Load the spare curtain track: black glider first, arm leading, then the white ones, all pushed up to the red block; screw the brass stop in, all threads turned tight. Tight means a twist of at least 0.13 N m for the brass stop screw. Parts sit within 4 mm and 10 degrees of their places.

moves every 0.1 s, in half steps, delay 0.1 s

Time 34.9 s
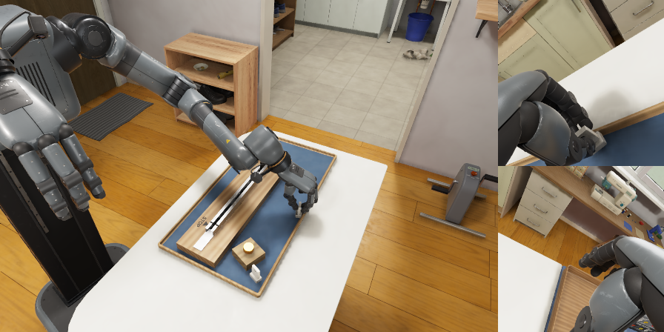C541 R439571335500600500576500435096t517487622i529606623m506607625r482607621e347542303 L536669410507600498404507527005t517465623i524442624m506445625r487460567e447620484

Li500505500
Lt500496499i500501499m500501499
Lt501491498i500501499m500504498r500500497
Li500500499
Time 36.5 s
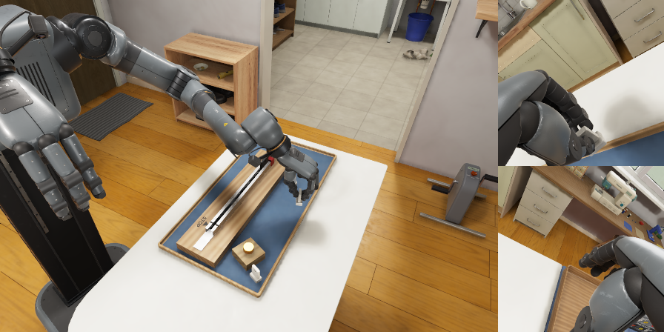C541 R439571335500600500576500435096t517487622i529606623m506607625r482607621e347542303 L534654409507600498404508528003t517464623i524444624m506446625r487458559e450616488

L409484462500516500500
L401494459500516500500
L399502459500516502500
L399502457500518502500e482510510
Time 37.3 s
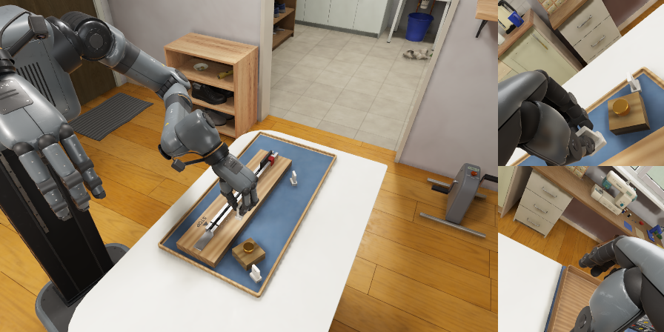C541 R439571335500600500576500435096t517487622i529606623m506607625r482607621e347542303 L489651390507600496415508552003t517464623i524444624m506446625r487458558e440621492

L407504460500516500500
L418510466500516500500
L447526478
L475540490500504502500
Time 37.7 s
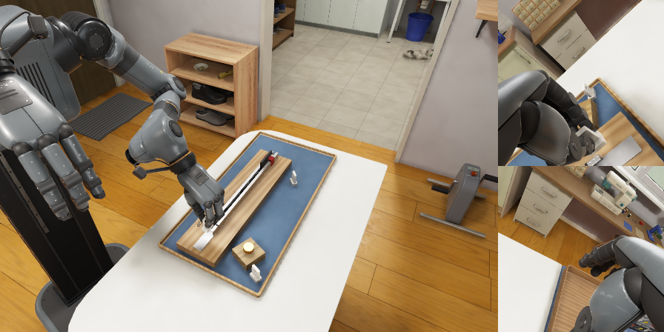C541 R439571335500600500576500435096t517487622i529606623m506607625r482607621e347542303 L472654383507600495420508560003t517464623i524444624m506446625r487458558e437625489

L492540499e491500507
L500530502e497498508
L503520505
L503514505
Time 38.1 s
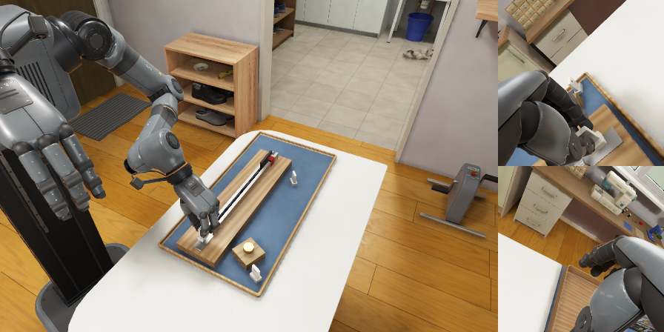C541 R439571335500600500576500435096t517487622i529606623m506607625r482607621e347543303 L471661383506600495421508560003t517464623i524444624m506446625r487458558e436625490

hold
L502502500
hold
L500500500
L500500502
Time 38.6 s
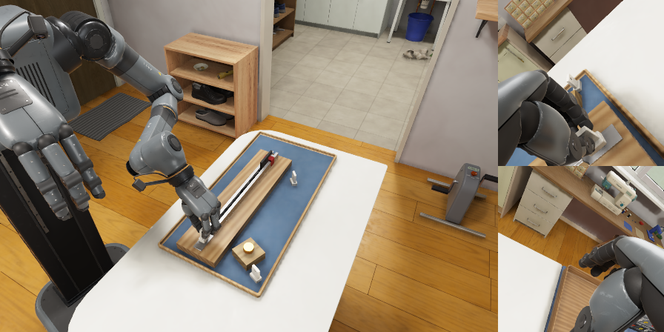C541 R439571335500600500576500435096t517487622i529606623m506607625r482607621e347542303 L472661383506600495421508560003t517464623i524444624m506446625r487458558e435625490

L499502504
L503504507
L505504509
L505502509
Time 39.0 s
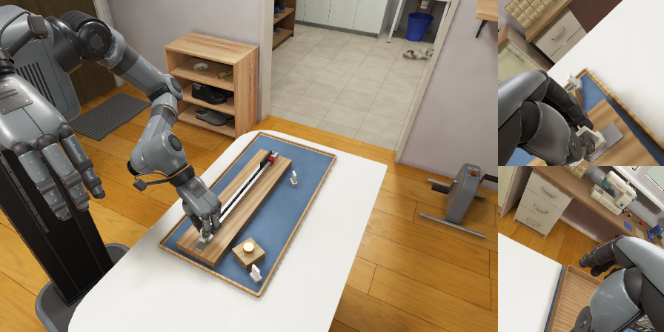C541 R439571335500600500576500435096t517487622i529606623m506607625r482607621e347542303 L472662385506600495421508560003t517464623i524444624m506446625r487458558e435625492

L505500509
L505498509
L503500507
L502500502
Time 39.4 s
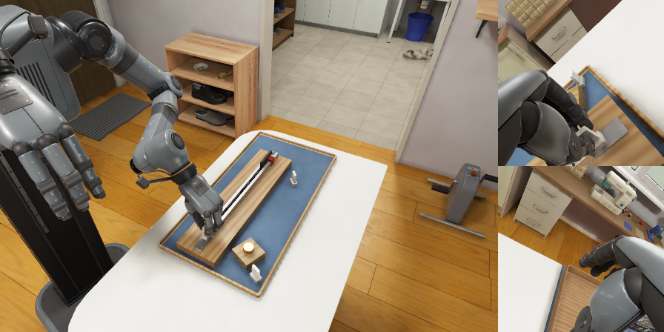C541 R439571335500600500576500435096t517487622i529606623m506607625r482607621e347542303 L473662386506600495421508561003t517464623i524444624m506446625r487458558e435624493

hold
hold
L510500518
L522500540500500498500
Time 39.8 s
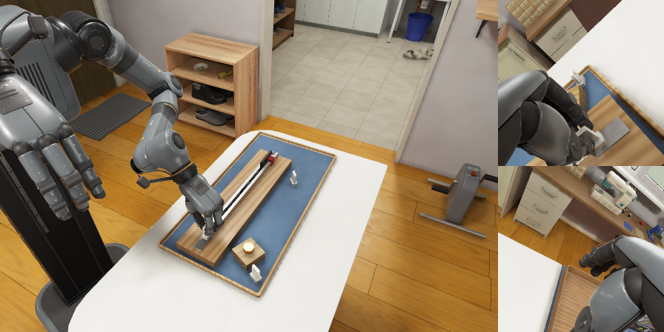C541 R439571335500600500576500435096t517487622i529606623m506607625r482607621e347542303 L474662387506600495421508560003t517464623i524444624m506446625r487458558e435623494

L535500562
L545500577e495450562
L550500584e495442564
L550500582e489442559
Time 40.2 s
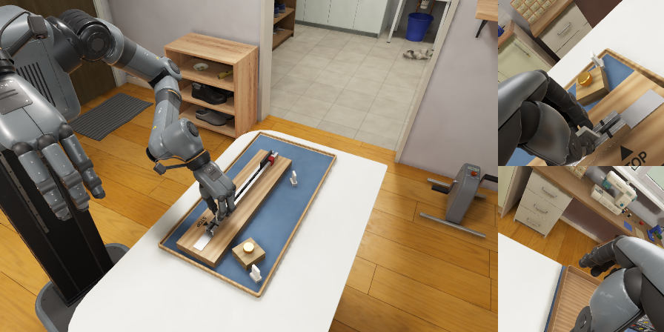C541 R439571335500600500576500435096t517487622i529606623m506607625r482607621e347543303 L483663403506600495421508560003t517464623i524444624m506446625r487458558e433614507

L548500582e486442553
L548500584e487442547
L548500584502498500500e488444541
L550500584e489446535
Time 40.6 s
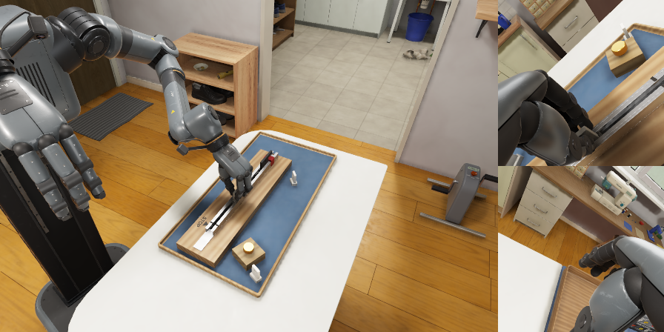C541 R439571335500600500576500435096t517487622i529606623m506607625r482607621e347542303 L494663421506600495420507560003t517464623i524444624m506446625r487458558e430601518

L550500584e491444531
L549500580e494446525
L542500569e497454518
L532500555e500462512
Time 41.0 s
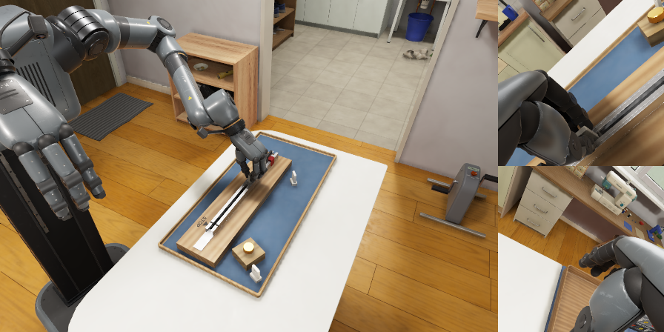C541 R439571335500600500576500435096t517487622i529606623m506607625r482607621e347542303 L504663438506600495420507560003t517464623i524444624m506446625r487458558e429590523

L523500538
L513500524t500496499i500502499m500502499
L506500511t500498500i500501500m500501500
Lt500501500i500499500m500499500
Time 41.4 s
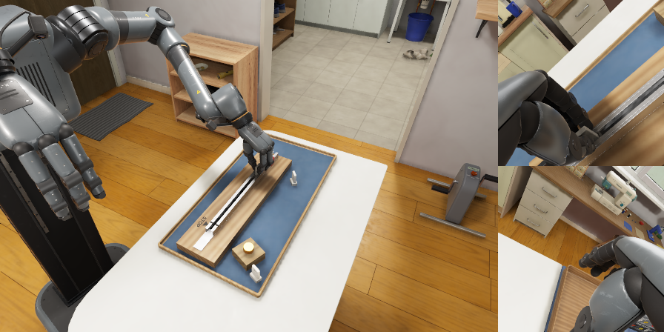C541 R439571335500600500576500435096t517487622i529606623m506607625r482607621e347542303 L508663444506600495420507560004t517465624i524443624m506446625r487458558e429586524

Lt500501500i500498500m500499500
Lt500502500i500498500m500498500
Lt500503500i500497500m500497500
Lt500506500i501494500m500493500r500500501
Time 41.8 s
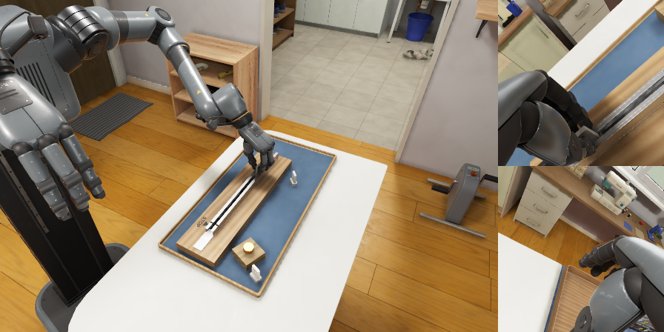C541 R439571335500600500576500435096t517487622i529606623m506607625r482607621e347542303 L508663444506600496420507560008t517467624i525441625m506443625r487458558e429586524

Lt500504500m500493500r500501504
Lt500502500r500501505
Lr500501505
Lr500501504
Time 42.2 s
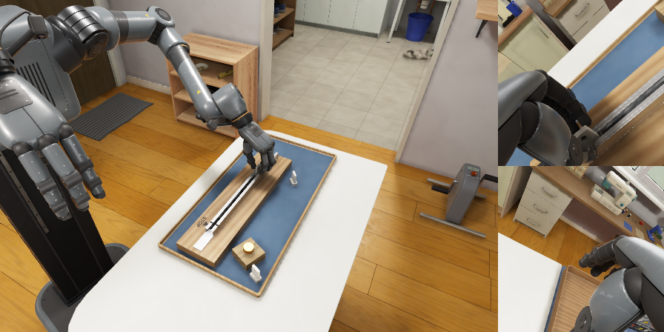C541 R439571335500600500576500435096t517487622i529606623m506607625r482607621e347542303 L508663444506600496420507560018t517471624i525436624m506437625r487459563e429586524

Lr500501503
hold
Lr500500501
hold
L500496500
L500482500
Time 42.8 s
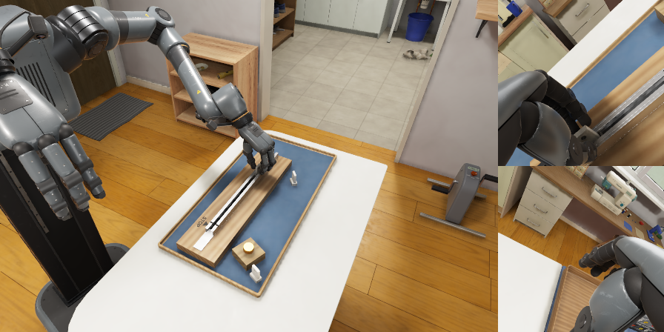C541 R439571335500600500576500435096t517487622i529606623m506607625r482607621e347542303 L508663444506600496420507560018t517471624i525436624m506436625r487460566e429585524

L504466499500496500500
L520460499500484500500
L535466497500472500500
L543480496500466500500
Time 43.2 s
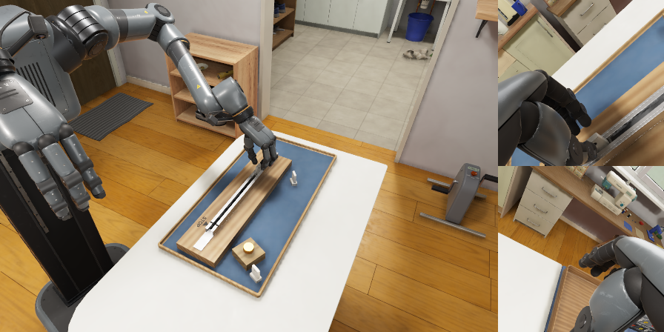C541 R439571335500600500576500435096t517487622i529606623m506607625r482607621e347542303 L509657444506600496417507555018t517471624i525436624m506436625r487460566e429584524

L543494496500466500500
L543500496500466500500
L543500496500464500500
L543500496500464500500
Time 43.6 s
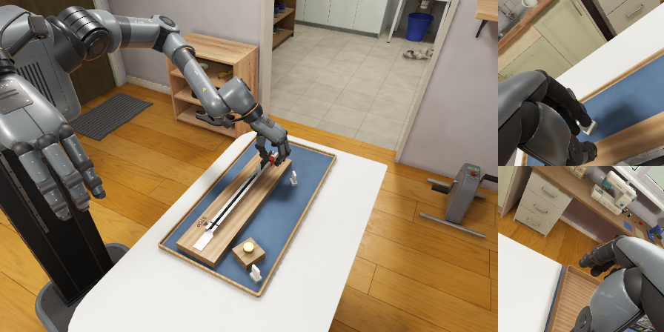C541 R439571335500600500576500435096t517487622i529606623m506607625r482607621e347542303 L519655443506600497406507533018t517471624i525436624m506436625r487460566e433592520

L543500496500466498500
L543502496500466500500
L543504496500466500500
L539516496500470500500
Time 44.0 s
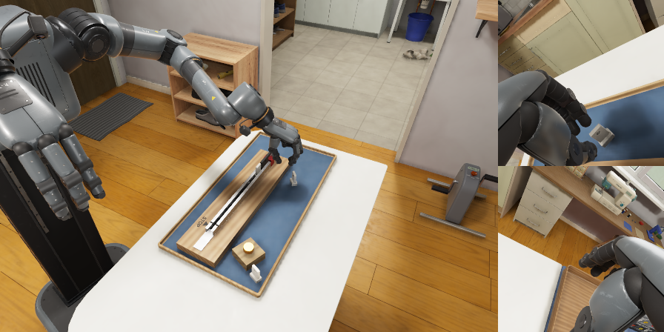C541 R439571335500600500576500435096t517487622i529606623m506607625r482607621e347542303 L530655442506600499400506504018t517471624i525436625m506436625r487460566e441601510

L533526497500474500500
L521532497500482498500
L508532499
L502522500
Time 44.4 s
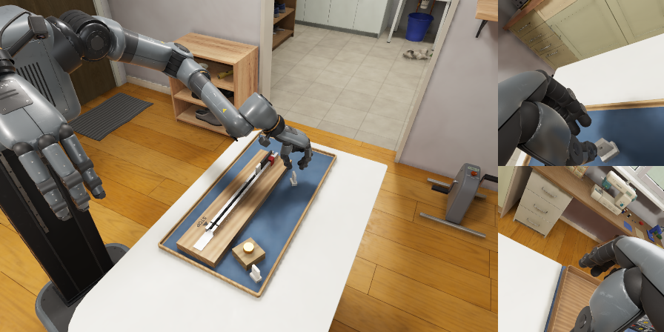C541 R439571335500600500576500435096t517487622i529606623m506607625r482607621e347542303 L536661442507600500401507488018t517471624i525436625m506436625r487460566e444607504

L500506502500500500500
hold
hold
L498510500502498500500
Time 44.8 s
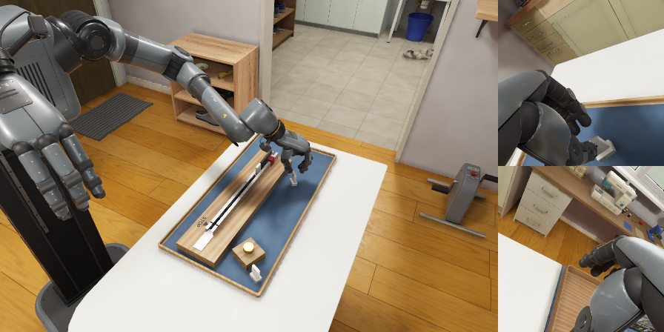C541 R439571335500600500576500435096t517487622i529606623m506607625r482607621e347542303 L536662442507600500401507487018t517471624i525436625m506436625r487460566e444608504

L498520500502494500500
L500524500
L500522500
L500520502
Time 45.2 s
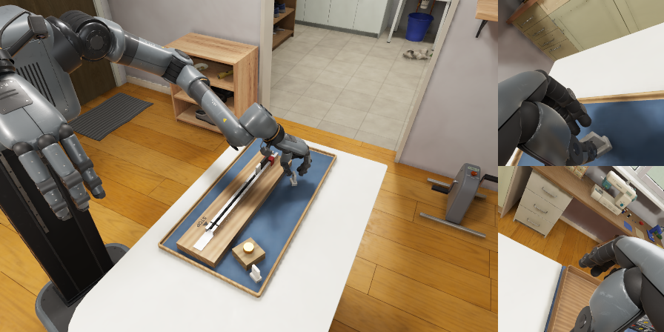C541 R439571335500600500576500435096t517487622i529606623m506607625r482607621e347542303 L536666442507600501401507485018t517471624i525436625m506436625r487460566e443610502

L500518502
L500510500
hold
L500500500
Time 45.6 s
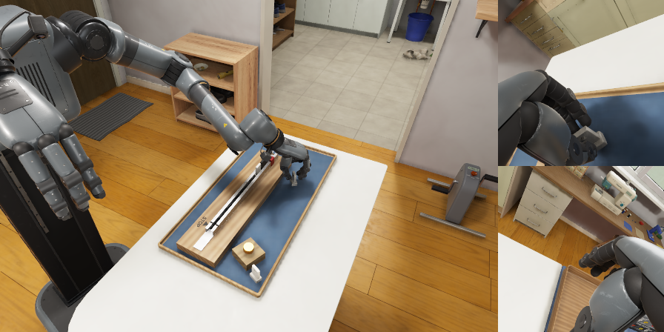C541 R439571335500600500576500435096t517487622i529606623m506607625r482607621e347542303 L536669442507600501401507485018t517471624i525436625m506436625r487460566e443611502

Lt500496500i500502500m500504500
Lt500494500i500504500m500506500
Li500504500m500506500
Lt500495500i500505500m500506499
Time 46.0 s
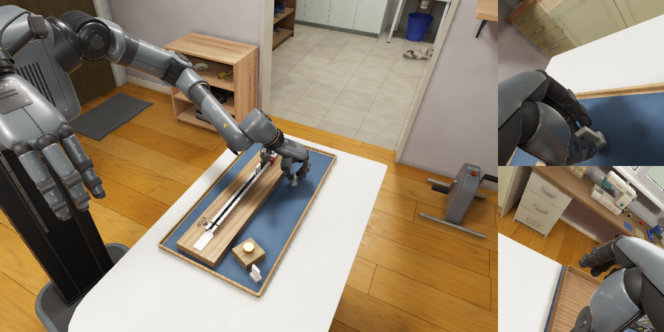C541 R439571335500600500576500435096t517487622i529606623m506607625r482607621e347542303 L536669442507600501401507485010t517467624i525438625m506441625r487460566e443611502

Lt500495500i500505500m500506499
Lt500495500i500505500m500506500
Lt500498499i500501499m500501499
Lt501494498i500502499m500502499r500500499
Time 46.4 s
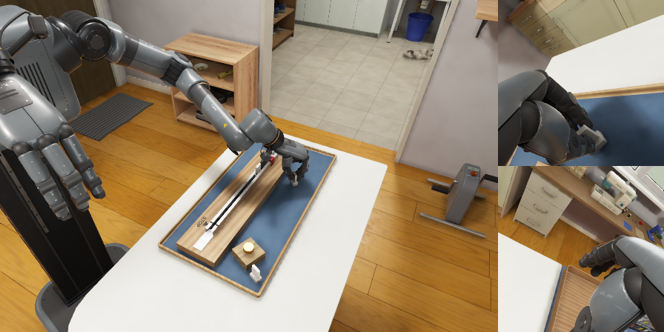C541 R439571335500600500576500435096t517487622i529606623m506607625r482607621e347542303 L536669442507600501401507485004t516464625i524442625m506445626r487460566e443611502

Lt501492497i500502499m500502498r500500497
Lt501492497i500503499m500504498
Li500504499r500500497
Lt501493498r500500497
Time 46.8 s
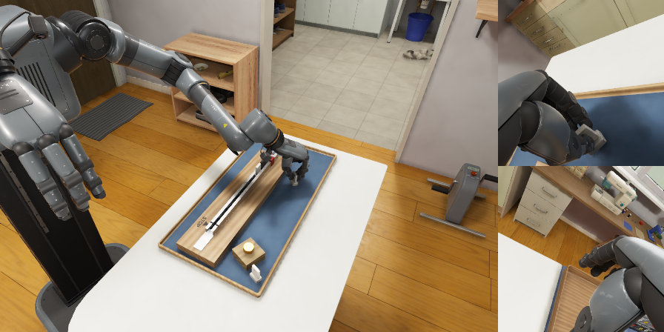C541 R439571335500600500576500435096t517487622i529606623m506607625r482607621e347542303 L536669442507600501401507485003t517463623i524442625m506445625r487460563e443611502

hold
L500496500r500500497
L500480500e505488507
L498458500e506480511
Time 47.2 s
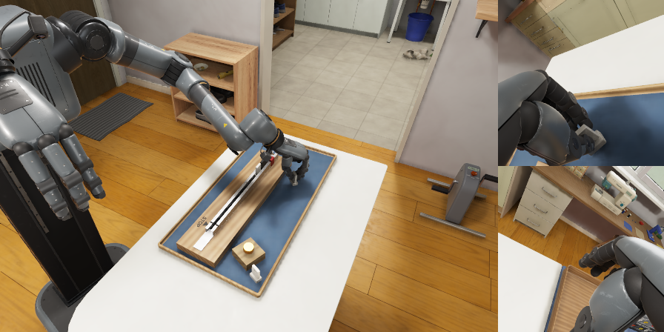C541 R439571335500600500576500435096t517487622i529606623m506607625r482607621e347543303 L536668442507600501401507485003t517463624i524442625m506445625r487460560e443610502

L498436498r500499499e508474515
L493424493500502500500e508472515
L472434474500510500500e502476516
L447458452500520500500r500499499e494486515
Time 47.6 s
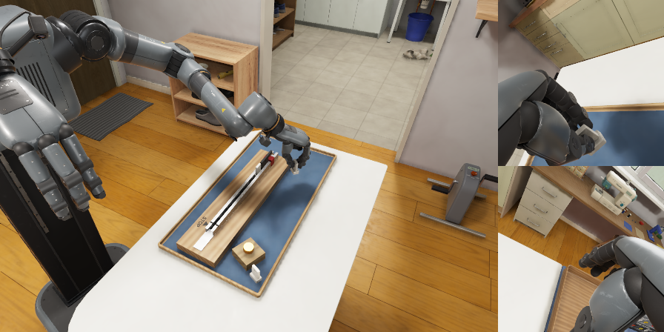C541 R439571335500600500576500435096t517487622i529606623m506607625r482607621e347542303 L533654439507600501401507488003t517463624i524442625m506445625r487459559e444604506

L431480437500526500500e490496511
L425492432500528500500e491502507
L423500430500528500500e493506503
L424500428500528500500e496508497
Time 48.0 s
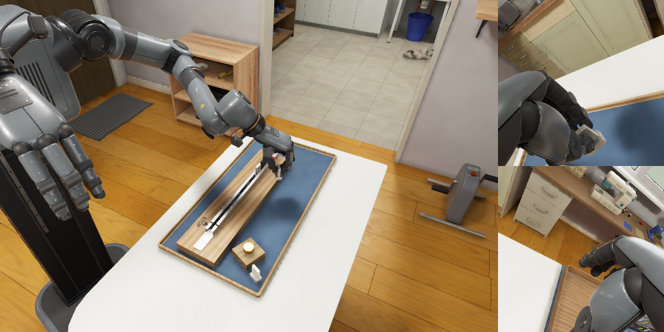C541 R439571335500600500576500435096t517487622i529606623m506607625r482607621e347542303 L517651425508600500401508508003t517463624i524442625m506445625r487458558e443604507

L422500428498528500500e499508494
L422500428498530500500
L423500430500530500500
L423500430500530500500
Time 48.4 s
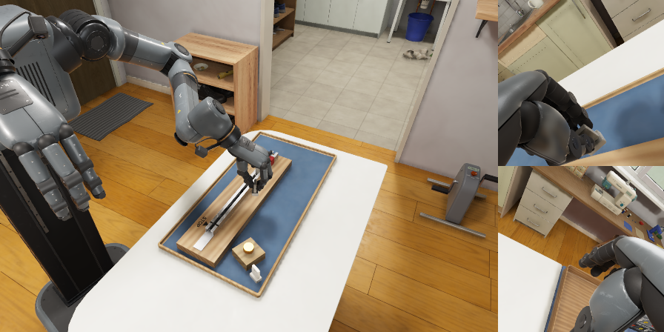C541 R439571335500600500576500435096t517487622i529606623m506607625r482607621e347542303 L500651410508600498405509529003t517463624i524442625m506445625r487458558e443607505

L423500430498528500500
L422500430498528500500
L422500428500530500500e513520468
L423502430500528500500e515520464
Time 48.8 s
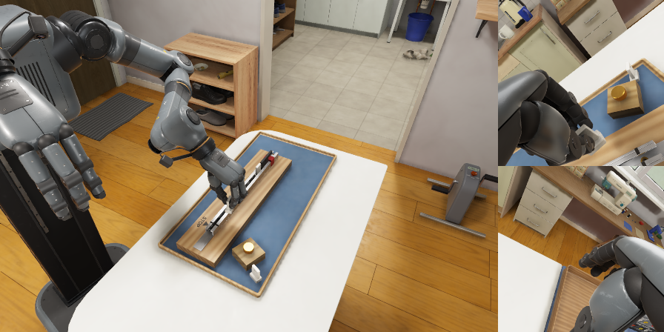C541 R439571335500600500576500435096t517487622i529606623m506607625r482607621e347542303 L484651394509600496413509549003t517463624i524442625m506445625r487458558e445612499

L431506437498526500500
L443514447500522500500
L466530469500514500500
L486544488
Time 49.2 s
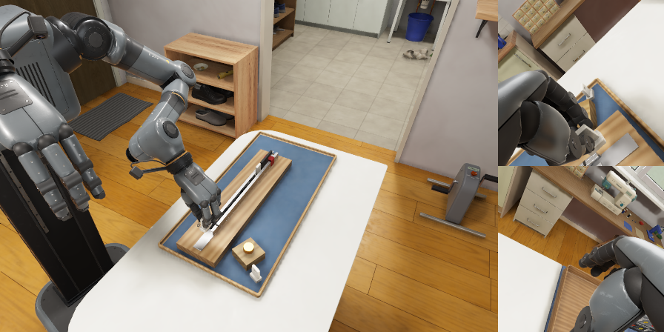C541 R439571335500600500576500435096t517487622i529606623m506607625r482607621e347542303 L472654383509599495422510562003t517463624i524442625m506445625r487458558e446616492

L496540499
L502526502
L503518507
L503512505
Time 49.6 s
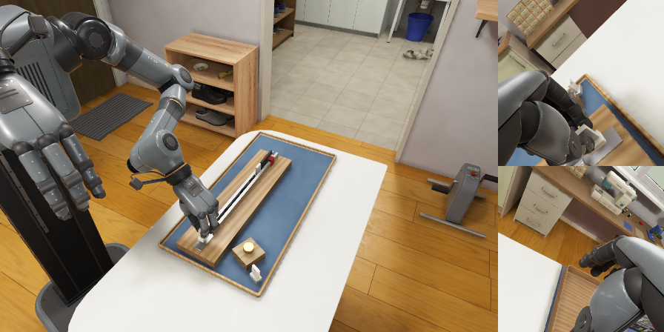C541 R439571335500600500576500435096t517487622i529606623m506607625r482607621e347542303 L471661383508599494422510562003t517463624i524442625m506445625r487458558e444618492

L501506504
L500502502
L500500500
hold
L500500500
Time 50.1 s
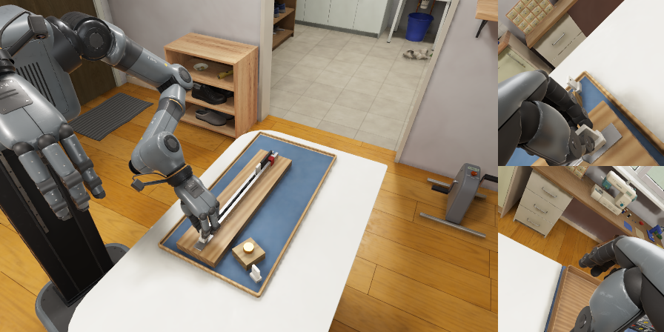C541 R439571335500600500576500435096t517487622i529606623m506607625r482607621e347542303 L472662384508599494422510562003t517463624i524442625m506445625r487458558e443618493

L501502504500500502500
L505504507
L507504509498502502500
L507502509t500493498
L505500509500500500500
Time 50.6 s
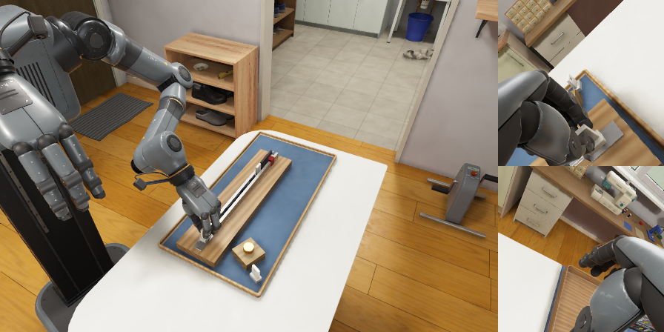C541 R439571335500600500576500435096t517487622i529606623m506607625r482607621e347542303 L473663385507600493423510563003t517463624i524442625m506445625r487458558e443617495

L505498509
L503500507
hold
hold
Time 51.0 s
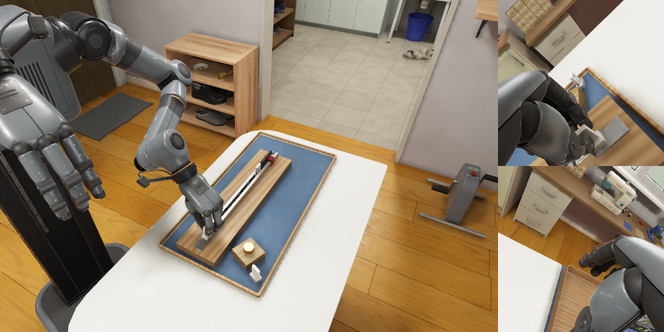C541 R439571335500600500576500435096t517487622i529606623m506607625r482607621e347542303 L473663387507600494423509563003t516463624i524442625m506445625r487458558e443616496

hold
L508500515e504484515
L519500533
L532500553
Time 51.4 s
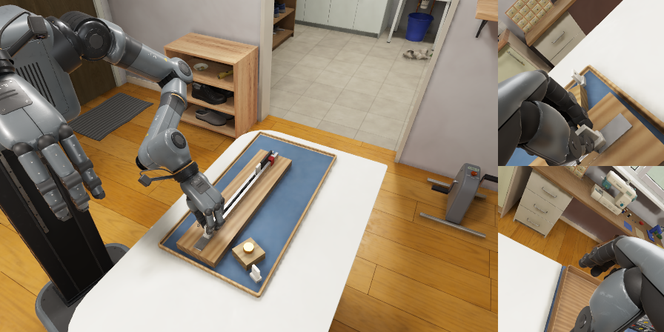C541 R439571335500600500576500435096t517487622i529606623m506607625r482607621e347542303 L475663389507600494423509563003t516463624i524442625m506445625r487458558e443615497

L540498569
L543498575
L545500577e492430551
L545500577
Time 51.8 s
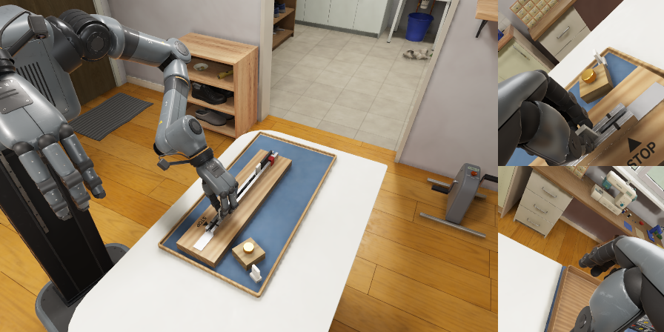C541 R439571335500600500576500435096t517487622i529606623m506607625r482607621e347542303 L484663406507600494423509563003t516463624i524442625m506445625r487458558e441600511

L545500576
L545500576
L545500576502498502500
L545500577
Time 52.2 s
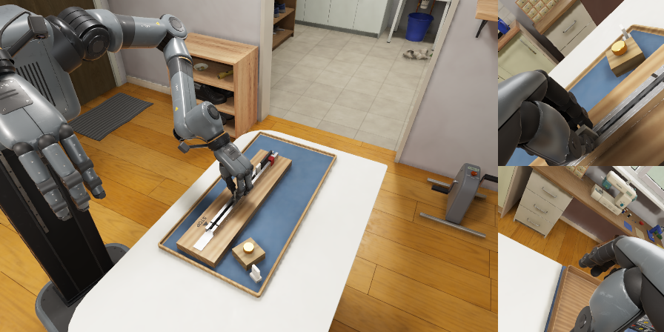C541 R439571335500600500576500435096t517487622i529606623m506607625r482607621e347542303 L494663422506600494422508562003t516463624i524442625m506445625r487458558e438586519

L544500573e493442517
L536500560
L528500545
L520500531
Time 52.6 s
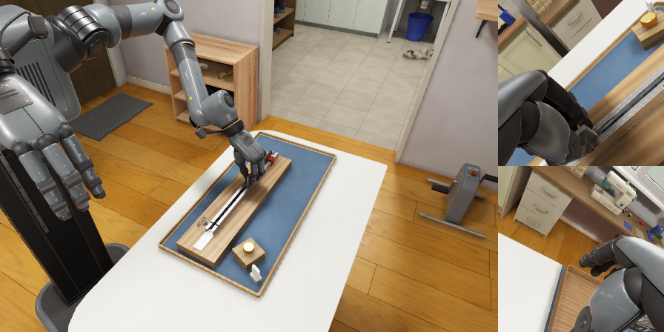C541 R439571335500600500576500435096t517487622i529606623m506607625r482607621e347542303 L501663435505600494422508562003t516463624i524442625m506445625r487458558e437578521

L511500522t501495499i500503499m500503499
L504500511t500498500i500501500m500501500
Lt500501500i500499500m500499500
Li500498500m500499500
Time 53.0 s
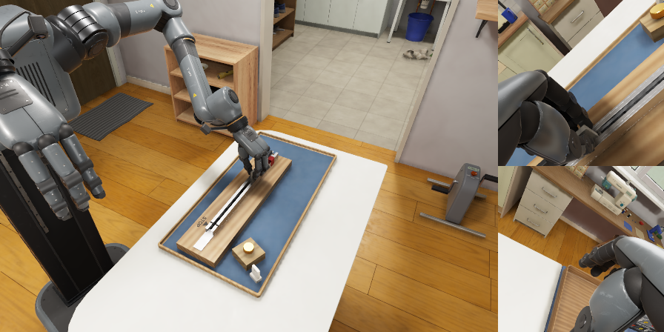C541 R439571335500600500576500435096t517487622i529606623m506607625r482607621e347542303 L504663439505600494422508562004t516464624i524442625m506445625r487458558e436575522

Lt500502500i500498500m500498500
Lt500502500i500497500m500497500
Lt500506500i501495500m500493500r500500501
Lr500501505
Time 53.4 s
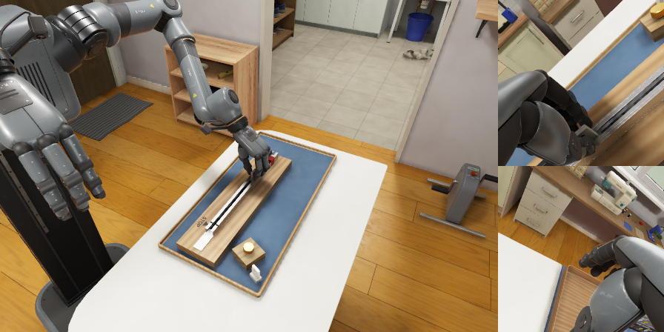C541 R439571335500600500576500435096t517487622i529606623m506607625r482607621e347542303 L504663439505600494422508562011t516467624i525438625m506441625r487458558e436575522

Lr500502506
Lr500501505
Lr500500504
hold
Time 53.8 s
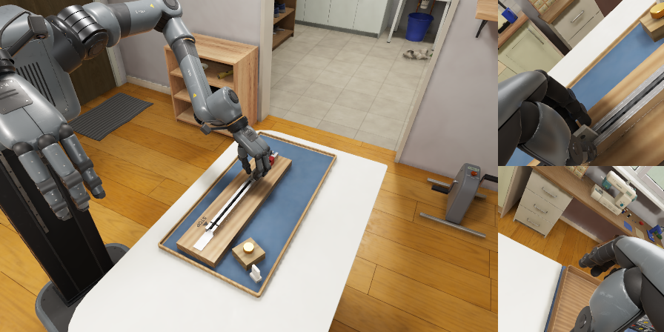C541 R439571335500600500576500435096t517487622i529606623m506607625r482607621e347542303 L504663439505600494422508562018t516471624i525436625m506436625r487460564e436575522

Lr500500502
hold
hold
L500482498
L499464492500496500500
